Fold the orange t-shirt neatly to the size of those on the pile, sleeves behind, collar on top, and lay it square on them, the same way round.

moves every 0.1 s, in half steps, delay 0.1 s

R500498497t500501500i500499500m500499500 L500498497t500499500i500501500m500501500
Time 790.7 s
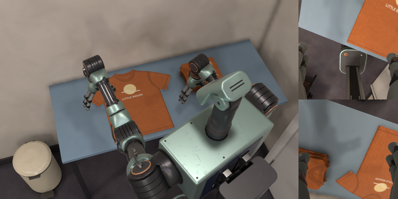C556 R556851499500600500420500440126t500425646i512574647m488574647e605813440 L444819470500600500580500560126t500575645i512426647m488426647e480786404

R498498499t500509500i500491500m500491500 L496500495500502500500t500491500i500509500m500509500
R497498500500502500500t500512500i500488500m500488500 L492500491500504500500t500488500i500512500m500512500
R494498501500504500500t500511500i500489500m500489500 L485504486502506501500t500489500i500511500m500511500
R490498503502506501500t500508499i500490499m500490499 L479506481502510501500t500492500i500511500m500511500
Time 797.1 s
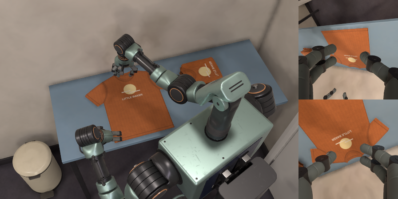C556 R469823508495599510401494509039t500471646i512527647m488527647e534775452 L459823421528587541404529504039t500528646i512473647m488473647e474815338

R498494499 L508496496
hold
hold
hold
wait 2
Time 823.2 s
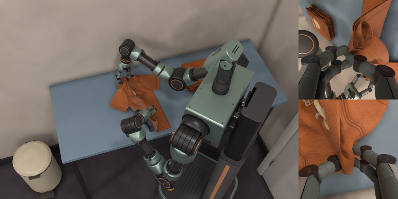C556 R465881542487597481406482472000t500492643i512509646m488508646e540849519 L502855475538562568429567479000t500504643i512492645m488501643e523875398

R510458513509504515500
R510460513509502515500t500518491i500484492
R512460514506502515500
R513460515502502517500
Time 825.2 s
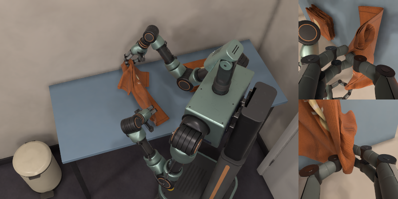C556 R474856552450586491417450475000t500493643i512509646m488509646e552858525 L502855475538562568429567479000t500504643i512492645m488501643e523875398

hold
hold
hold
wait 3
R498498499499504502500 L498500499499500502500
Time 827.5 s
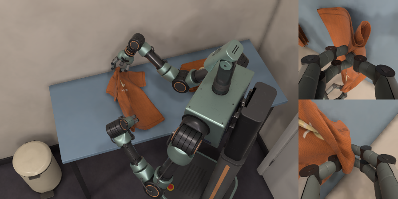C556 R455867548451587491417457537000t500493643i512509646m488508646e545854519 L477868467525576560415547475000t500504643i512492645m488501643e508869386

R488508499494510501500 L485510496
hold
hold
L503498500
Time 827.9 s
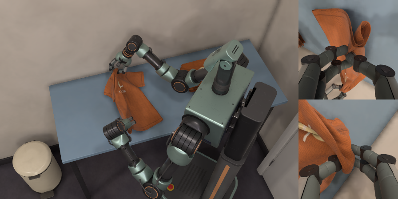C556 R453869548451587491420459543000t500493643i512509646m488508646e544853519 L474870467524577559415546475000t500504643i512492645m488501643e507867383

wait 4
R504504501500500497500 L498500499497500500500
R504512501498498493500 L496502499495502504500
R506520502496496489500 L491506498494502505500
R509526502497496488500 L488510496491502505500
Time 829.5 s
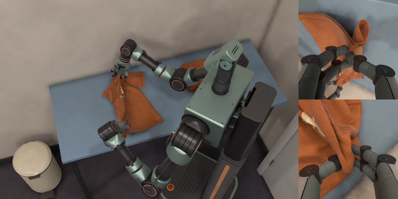C556 R456883549471595492411477540000t500493643i512508646m488508646e542851520 L466877464522581554413541474000t500504643i512492645m488501643e505867385

R506516499501500496500 L491506498
R503510500t500517490i500484492m500484492 L494504498
R503504500t500507496i500494496m500493496
Rt500487501i500512500m500512500
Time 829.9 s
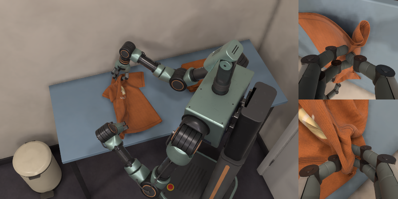C556 R457887549475596492411480540000t500493643i512508646m488508646e542850520 L464879464522581554413541474000t500504643i512492645m488501643e505867385

Rt500474503i500524501m500525501
Rt500471503i500525501m500525501
Rt500481502i500518501m500518501
Rt500492500i500508500m500508500
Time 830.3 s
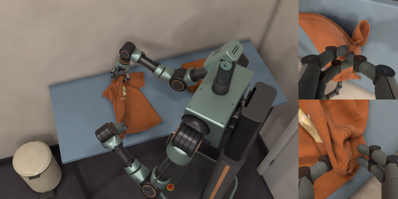C556 R457887549475596492411480540038t500472645i512527647m488527647e542851520 L464879464522581554413541474000t500504643i512492645m488501643e505867385

Rt500498500m500503500
R503496500t500497500i500504500m500504500
R503492500t500494500i500507500m500507500
R502486501t500494500
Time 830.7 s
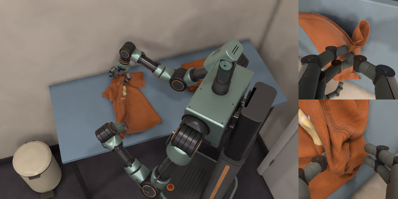C556 R457887549475596492411480540054t500464646i512535647m488535647e542851520 L464879464522581554413541474000t500504643i512492645m488501643e505867385

R502478501
R503470500
R503466500
R503462500
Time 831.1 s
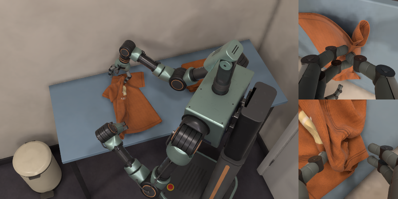C556 R457883549475596492411480540065t500458646i512541647m488541647e541850520 L464879464522581554413541474000t500504643i512492645m488501643e505867385

R503464500501500498500
R502464501
R502470501
R502476501
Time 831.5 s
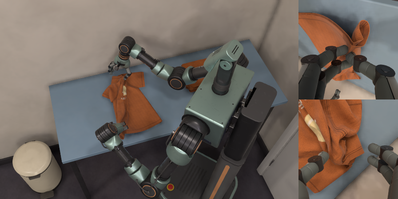C556 R457876549475597493411480540066t500458646i512541647m488541647e539847520 L464879464522581554413541474000t500504643i512492645m488501643e505867385

R503488500
hold
hold
R503498500
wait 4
B503503500
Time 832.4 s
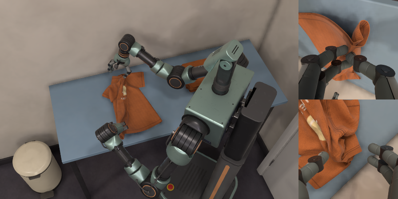C556 R457873549476597493411480540066t500458646i512541647m488541647e538846520 L464879464522581554413541474000t500504643i512492645m488501643e505867385

B512512500
B523523501
L494502498 B532532501
B534534502
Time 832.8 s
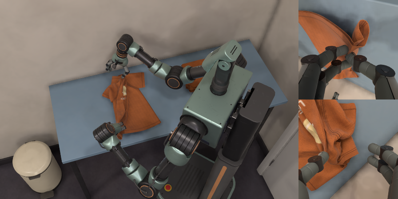C556 R452873548475596493411480540066t500458646i512541647m488541647e532846519 L459878462521582554412540474000t500504643i512492645m488501643e498867383

B531531501
B522522501
L513492500 B510510500
hold
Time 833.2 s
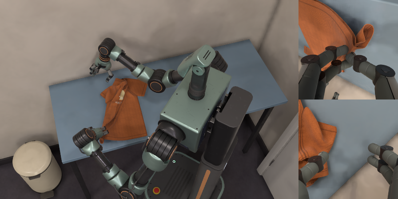C556 R431874542476597493410481540066t500458646i512541647m488541647e514846515 L438880457522581554413541474000t500504643i512492645m488501643e481867379

hold
hold
hold
hold
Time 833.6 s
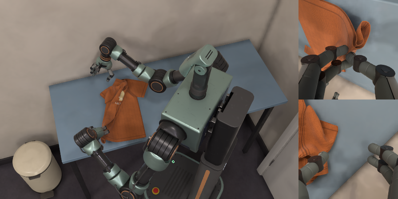C556 R434873543475597493410480540066t500458646i512541647m488541647e514847515 L441878457521581554412540474000t500504643i512492645m488501643e481867378

hold
hold
R506496499
hold
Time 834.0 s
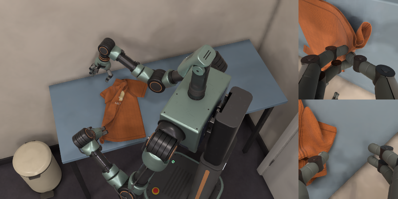C556 R432873542476597493410480540066t500458646i512541647m488541647e513846514 L439879457522581554413541474000t500504643i512492645m488501643e480867378

hold
hold
R503504500500498500500t500505500i500495500m500495500
R504510495500494497500
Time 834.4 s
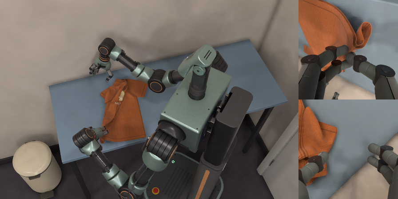C556 R432873542476597493410480540066t500458646i512541647m488541647e513846514 L439879457522581554413541474000t500504643i512492645m488501643e480867378

R505518491501492496500t500505500i500495500m500495500
R503524490499488494500t500505500i500495500m500495500
R503532487501486493500t500501500i500499500m500499500
R504536485501484493500t500507499i500495499m500494499
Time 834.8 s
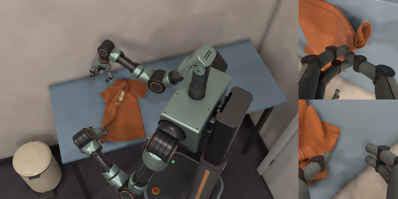C556 R433877541479597491408483534055t500464646i512536647m488536647e513846514 L439879457522581554413541474000t500504643i512492645m488501643e480867378

R505538484499482492500t500502500i500497500m500497500
R504536485499482492500t500508498i500494499m500494499
R504536485501484493500t500499500i500499500m500499500
R505534486501486493500m500501500
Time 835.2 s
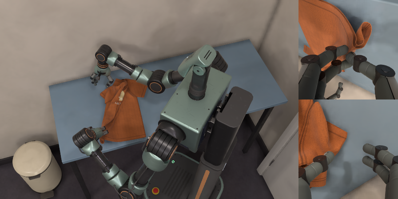C556 R433885537486598489403489522046t500468645i512531646m488531646e513846513 L439879457522581554413541474000t500504643i512492645m488501643e480867378

R504530488499486494500t500497501
R503526490499488494500
R503522490501490496500
R503516492500492497500
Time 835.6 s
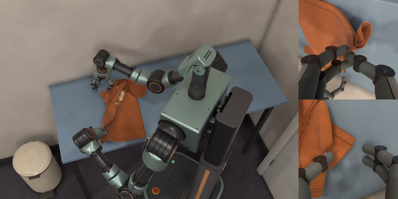C556 R434893535492599488401494512047t500467645i512531646m488532646e512845513 L439879457522581554413541474000t500504643i512492645m488501643e480867378

R505512494500494497500
R504508495501496498500
R502506497500496500500
R502504497
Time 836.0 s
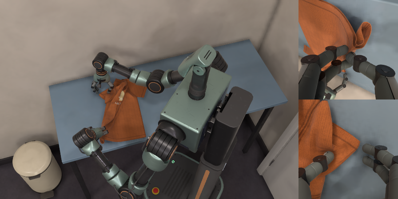C556 R434896533495599488400496508047t500467645i512531646m488532646e511844512 L439879457522581554413541474000t500504643i512492645m488501643e480867378

R504504498500498500500
Rt500502500i500498500m500497500
R503504500t500505499i500497500m500496500
Rt500503500m500497500
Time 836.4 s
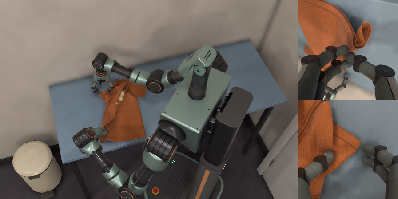C556 R434896533496599488400496506047t500468645i512531646m488532646e511844512 L439879457522581554413541474000t500504643i512492645m488501643e480867379

Rt500503500m500498500
Rt500510498i500493499m500493499
Rt500503501i500496501m500496501
R503502500500502503500t500503501i500496501m500496501
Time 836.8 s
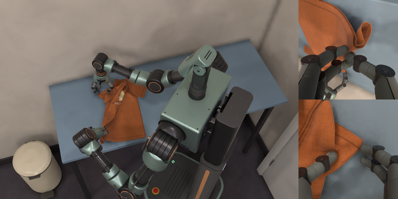C556 R434896533496599488400496506034t500475644i512526646m488526646e511844512 L439879457522581554413541474000t500504643i512492645m488501643e480867379

Rt500502502i500497501m500496501
R503504500500500503500t500507498i500494498m500493498
R503504500t500517494i500486495m500486495
R503504500500500503500t500524490i500481493m500481493
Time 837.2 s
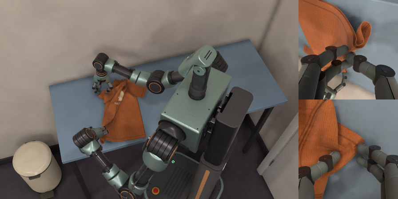C556 R434896533495599489400495506024t500480644i512521646m488520646e512845512 L439879457522581554413541474000t500504643i512492645m488501643e480867379

R502500501499500504500
Rt500512496i500489497m500489497
R504496501500502503500t500508497i500491498m500491498
R504498498500502503500t500509497
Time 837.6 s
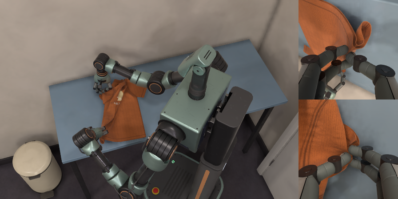C556 R434897533493599488400493506000t500496639i512508642m488508642e512846511 L439879457522581554413541474000t500504643i512492645m488501643e480867378

R503498500500500503500t500510496i500490497m500490497
Rt500511495i500489496m500489496
R502498501t500512494i500488495
Ri500488495m500488495
R503498500i500488495
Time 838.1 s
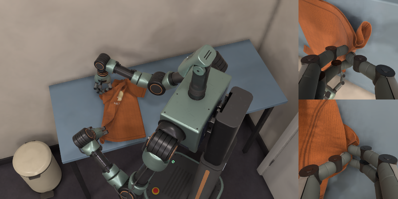C556 R434897533491599488401492507000t500496641i512507644m488507644e513847511 L439879457522581554413541474000t500504643i512492645m488501643e480867378

Rt500513494
Rm500488494
Ri500487494m500487494
Rt500514493i500486494
hold
Rm500486494
Rt500514492
Ri500485493m500485493
hold
Rt500515492
hold
hold
hold
Rm500485493
hold
hold
Rt500510495i500489495m500489495
Rt500504499i500493498m500493498
hold
Rt500507497i500491497m500491497
Rt500511495i500489495m500489495
Rt500513493i500487494m500487494
Rt500515492i500485493m500485493
Rt500517490i500484492m500483492
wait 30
R503498500497500500500
R503496500496500502500
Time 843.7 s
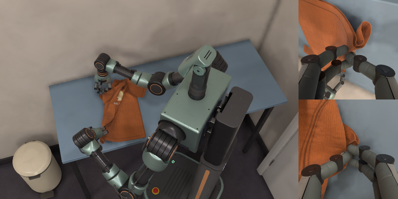C556 R434896533491599489401492507000t500496643i512507646m488506646e513847511 L439879457522581554413541474000t500504643i512492645m488501643e480867378

R502490501493500502500 L503498500501500498500
R499486502492498504500 L503498500502500497500
R497482500489498507500t500512494i500488494m500488494 L503498500502500497500
R496484499491498508500t500507498i500492497m500493497 L500498500502500497500
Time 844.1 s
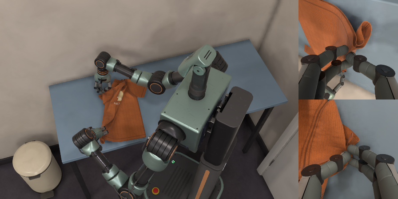C556 R434895533490598484401491506000t500496643i512507646m488506646e513847513 L439879457523580555413542474000t500504643i512492645m488501643e480866378

R491484498495498509500t500505498i500493497 L502498501502498497500
R487482497497498510500t500506498 L503498500502498497500
R481482495500498513500 L504498498502500497500
R475484496505498514500 L501498498502500497500
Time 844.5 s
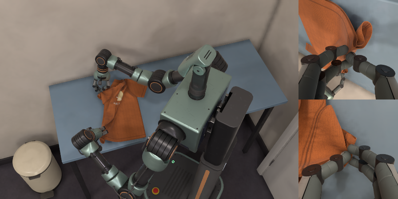C556 R431892532484596479401485505000t500496643i512507646m488507646e514847514 L439879457524579557414545474000t500504643i512492645m488501643e480866377

R472486494505498514500 L500498500502500497500
R469486494502498514500 L500498500501500496500
R466490494500496513500 L503498500501500496500
R465492493499496514500 L504498501502498497500
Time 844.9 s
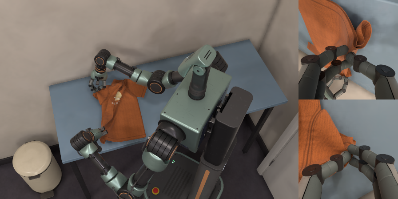C556 R425889531475595481403475504000t500496643i512507646m488507646e513846513 L439879457526577558416547475000t500504643i512492645m488501643e479865376

R463494492499496514500 L503498500502498497500
R463494492500494513500 L503498500502500497500
R461494492500494513500 L500498500502500497500
R462496491500496510500 L502498501502500497500
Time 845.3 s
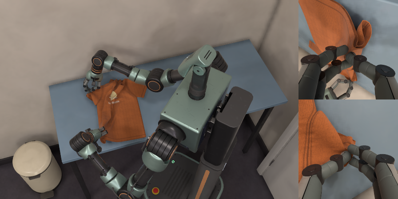C556 R416888529467592479406466500000t500496643i512507646m488507646e510842513 L439879457528576559417550475000t500504643i512492645m488501643e479865375

R463498492503496510500 L503498500502500497500
R463498492505496509500 L503498500502500497500
R468498493504498508500
R472496494505500506500 L503498500501498498500
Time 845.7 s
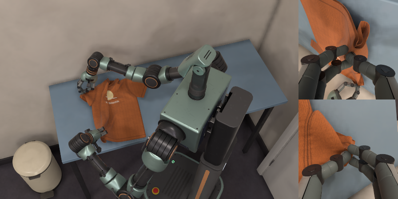C556 R407888527461590479409460497000t500496643i512507646m488507646e506836515 L439879457530574561419553476000t500504643i512492645m488501643e479865374

R481498495505500504500 L503498500501498498500
R488496496505500504500 L503498500501500498500
hold
hold
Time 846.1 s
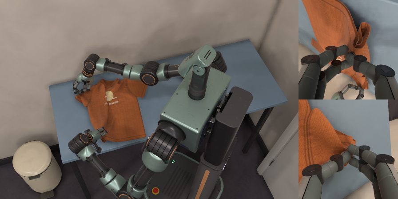C556 R402888526458589482410457495000t500496643i512507646m488507646e503831515 L439879457530573561419554476000t500504643i512492645m488501643e479864373

R504498501
hold
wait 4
L504498501 B501501500
L510498503 B502502500
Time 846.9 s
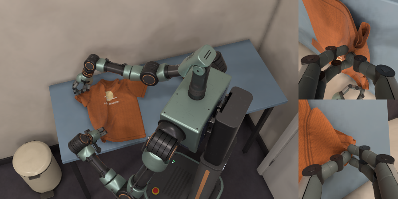C556 R402888526458589482410457495000t500496643i512507646m488507646e503831515 L439879457531573561419554476000t500504643i512492645m488501643e479864373

L515498504 B504504500
L518498503 B506506500
L522500504 B507508501
L524500506 B508510501
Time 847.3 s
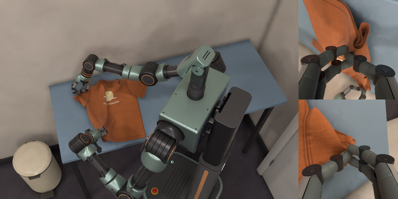C556 R400888526458589482410456495000t500496643i512507646m488507646e501831514 L440879458531573562419554476000t500504643i512492645m488501643e478865373

L528498506 B509511501
L532498507 B510511500
L532498507 B510511500
L533496510 B511511501
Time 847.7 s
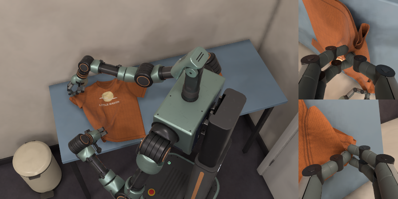C556 R394888523458589482410457495000t500496643i512507646m488507646e496831512 L439879457530573562419554476000t500504643i512492645m488501643e477867373

L533498510 B511512501
L532500507 B510512501
L531498506 B509511500
L529496505 B509510501
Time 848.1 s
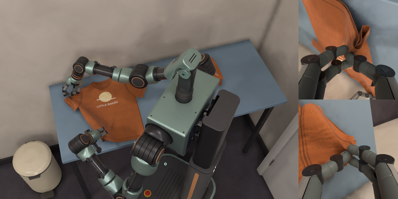C556 R388888521458589482410457495000t500496643i512507646m488507646e489831510 L439879457530573562420554476000t500504643i512492645m488501643e476870373

L527496508 B508509501
L521498509 B507507500
L516498505 B506506500
L515498504 B504504500
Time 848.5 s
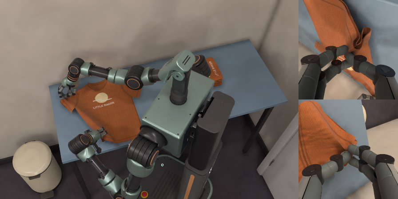C556 R383888519458589482410457494000t500496643i512507646m488507646e484831508 L439879457530573562420554476000t500504643i512492645m488501643e476872374

B502502500
L506498499
hold
hold
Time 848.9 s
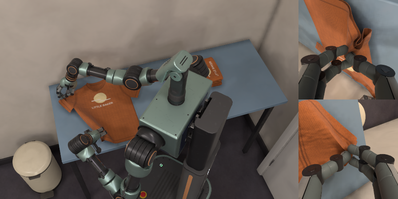C556 R381888519458589482410457494000t500496643i512507646m488507646e483831508 L439879457530573562420554476000t500504643i512492645m488501643e476872375

hold
hold
hold
hold
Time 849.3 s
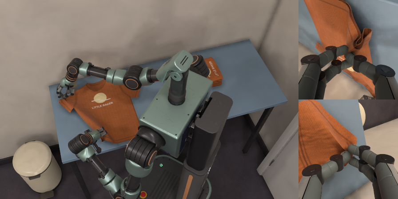C556 R381888519458589482410457494000t500496643i512507646m488507646e483831508 L439879457530573562420554476000t500504643i512492645m488501643e476872375

R501504498500500503500
R497510498498500506500
R495516496497500508500
R496516499497500508500
R496518499498500509500
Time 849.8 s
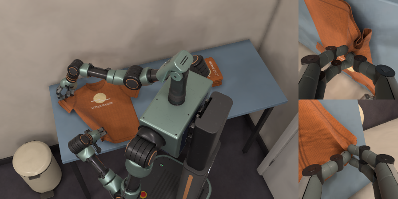C556 R380890519455587481412454495000t500496643i512507646m488507646e483831508 L439879457530573562420554476000t500504643i512492645m488501643e475872375

R494516498498500509500
R497514498499502507500
R497510498498502506500
Rt500500499i500498498m500498498
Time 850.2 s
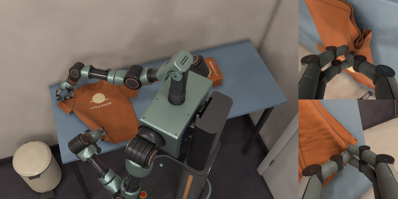C556 R378894518451585480414449496000t500496643i512507646m488507646e483832509 L439879457530573562420554476000t500504643i512492645m488501643e475872375

R502498501t500488502i500509500m500509500
Rt500480502i500517500m500517500
Rt500480502i500517501m500517501
Rt500488501 L503498500
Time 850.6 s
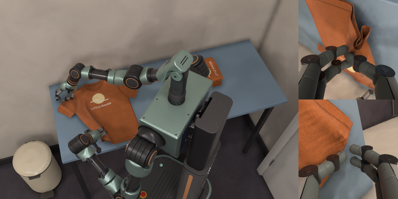C556 R377895518449584479415448497011t500486645i512513646m488513646e483831509 L439879457530573562420554476000t500504643i512492645m488501643e476872375

Rt500491501m500505500
Rt500492501
Rt500489501i500503500m500503500
R507500498501498498500t500479501i500511500m500511500
